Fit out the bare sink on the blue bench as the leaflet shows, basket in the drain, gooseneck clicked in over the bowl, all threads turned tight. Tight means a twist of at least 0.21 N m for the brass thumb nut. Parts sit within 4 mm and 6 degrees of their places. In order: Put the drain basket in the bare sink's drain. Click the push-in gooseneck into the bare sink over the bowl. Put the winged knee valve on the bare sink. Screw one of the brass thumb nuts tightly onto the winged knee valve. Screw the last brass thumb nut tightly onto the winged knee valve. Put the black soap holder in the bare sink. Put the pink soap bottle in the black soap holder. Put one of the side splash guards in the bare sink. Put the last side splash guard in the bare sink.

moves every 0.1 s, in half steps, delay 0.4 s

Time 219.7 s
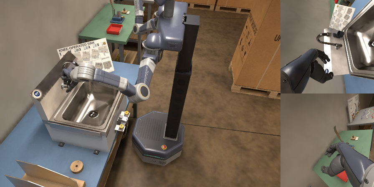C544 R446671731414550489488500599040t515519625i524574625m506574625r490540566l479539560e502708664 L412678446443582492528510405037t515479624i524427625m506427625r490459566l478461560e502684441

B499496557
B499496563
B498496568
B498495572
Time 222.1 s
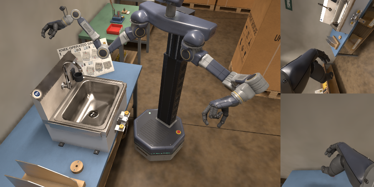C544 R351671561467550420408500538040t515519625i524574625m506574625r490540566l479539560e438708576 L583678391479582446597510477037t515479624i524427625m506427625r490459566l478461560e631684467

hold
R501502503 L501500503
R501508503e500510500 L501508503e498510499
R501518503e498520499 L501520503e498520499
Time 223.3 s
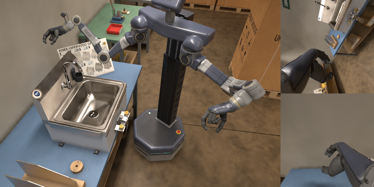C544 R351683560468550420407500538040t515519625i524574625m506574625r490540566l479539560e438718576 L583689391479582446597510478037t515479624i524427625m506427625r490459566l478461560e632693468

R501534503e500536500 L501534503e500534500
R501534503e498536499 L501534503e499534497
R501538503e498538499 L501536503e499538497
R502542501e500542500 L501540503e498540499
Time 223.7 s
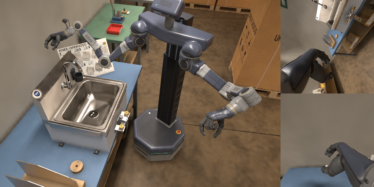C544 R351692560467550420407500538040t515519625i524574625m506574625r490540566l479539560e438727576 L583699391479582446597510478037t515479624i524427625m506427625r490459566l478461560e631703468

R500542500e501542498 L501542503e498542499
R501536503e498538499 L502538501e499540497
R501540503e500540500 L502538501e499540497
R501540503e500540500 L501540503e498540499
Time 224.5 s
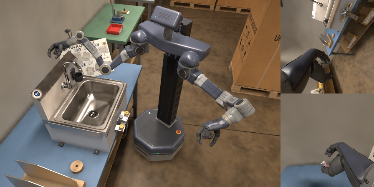C544 R351710560467550420407500538040t515519625i524574625m506574625r490540566l479539560e438745576 L583717391479582446597510478037t515479624i524427625m506427625r490459566l478461560e631721468

R501538503e500540500 L501538503e498540499
R501536503e498538499 L501534503e501536498
R501528503e494532499 L501526503e499530497
R500516500e496520498 L501516503e499520497
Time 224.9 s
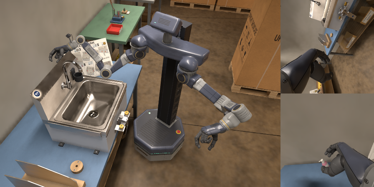C544 R351719560467550420407500538040t515519625i524574625m506574625r490540566l479539560e438754576 L583726391479582446597510478037t515479624i524427625m506427625r490459566l478461560e631729468

L501506503
R501502503
hold
hold
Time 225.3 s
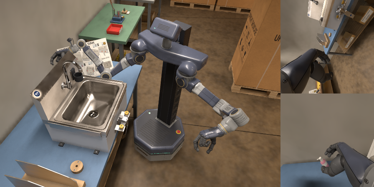C544 R351726560467550420407500538040t515519625i524574625m506574625r490540566l479539560e438762576 L583733391479582446597510478037t515479624i524427625m506427625r490459566l478461560e632738468

hold
R486512491
R471528482
R458542473
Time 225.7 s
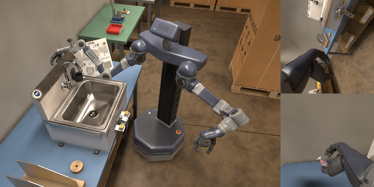C544 R351726560467550420407500538040t515519625i524574625m506574625r490540566l479539560e438763576 L583733391479582446597510478037t515479624i524427625m506427625r490459566l478461560e632738468

R449550468
R443552466
R443554466499500502500
R444552464
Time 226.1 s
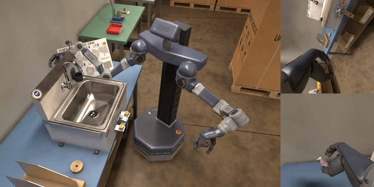C544 R346730557468550420407500538040t515519625i524574625m506574625r490540566l479539560e438763575 L583733391479582446597510478037t515479624i524427625m506427625r490459566l478461560e632738468

R444552464500500500500
R446552465
R449548468
R459538475499500502500
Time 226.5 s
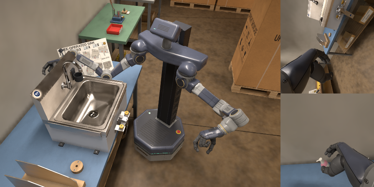C544 R334743549468550420407500537040t515519625i524574625m506574625r490540566l479539560e438763574 L583733391479582446597510478037t515479624i524427625m506427625r490459566l478461560e632738468

R472524484
R486512493
hold
hold
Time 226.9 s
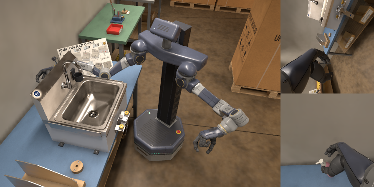C544 R322754541469550419407501536040t515519625i524574625m506574625r490540566l479539560e436758573 L583733391479582446597510478037t515479624i524427625m506427625r490459566l478461560e632739468

hold
hold
hold
R502498501
hold
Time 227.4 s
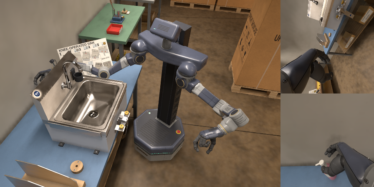C544 R319756540469550419407500536040t515519625i524574625m506574625r490540566l479539560e434755573 L583733391479582446597510478037t515479624i524427625m506427625r490459566l478461560e632739468

R500498500
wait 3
R499514493
R496530485
R494536479
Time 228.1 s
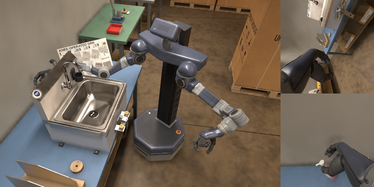C544 R319756539468550419407500536040t515519625i524574625m506574625r490540566l479539560e434755573 L583733391479582446597510478037t515479624i524427625m506427625r490459566l478461560e632739468

R494532481
R494526484
R497522488
R498512495
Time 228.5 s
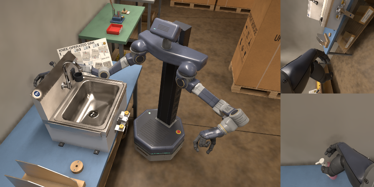C544 R318760537469550419407500536040t515519625i524574625m506574625r490540566l479539560e434755572 L583733391479582446597510478037t515479624i524427625m506427625r490459566l478461560e632739468

hold
R501498503
Rt500506500i500495500m500496500
Rt500507500
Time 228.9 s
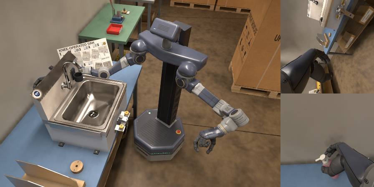C544 R317766533469550419407500536040t515519625i524574625m506574625r490540566l479539560e434755572 L583733391479582446597510478037t515479624i524427625m506427625r490459566l478461560e632739468

Ri500495500m500496500
Rt500506500i500494500m500496500
Rt500505500i500495500m500496500
Rt500505500i500494500m500496500
Rt500505500i500494500m500496500
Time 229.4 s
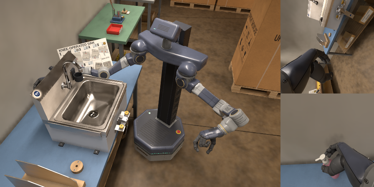C544 R316766533468550419407500536032t515523625i524571626m506572625r490540566l479539560e434755571 L583733391479582446597510478037t515479624i524427625m506427625r490459566l478461560e632739468

Rt500500499i500494500m500501500
Rt500505498i500498499m500498499
Rt501514496i499495498m500495498r500501498l500501498
Rt502523493i498492497m500491497r500500497l501500497
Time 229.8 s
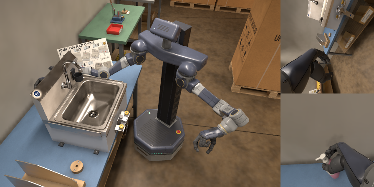C544 R316766533468550419407500536022t515529625i524565626m506567625r490540566l479539560e434755571 L583733391479582446597510478037t515479624i524427625m506427625r490459566l478461560e632739468

Rt503523493i498490497m499490497
Rm499489496r500500497l501501497
Ri498489496r500500497l501501498
Rm499487495l501500498
